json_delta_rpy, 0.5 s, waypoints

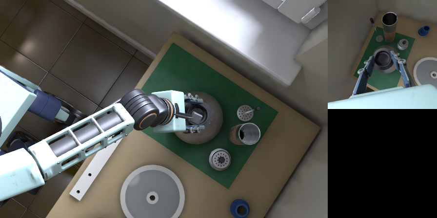R 523 375 204, 41 31 -86, 61 -79 0, 57. Base. Camera 485 252 1345, -4 7 -100, 82 57 1

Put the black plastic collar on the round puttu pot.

{"arm": {"position": {"x": 5.2, "y": 2.4, "z": -2.3}, "rotation": {"roll": 0.3, "pitch": -0.5, "yaw": -0.1}, "grip": 0.34}}
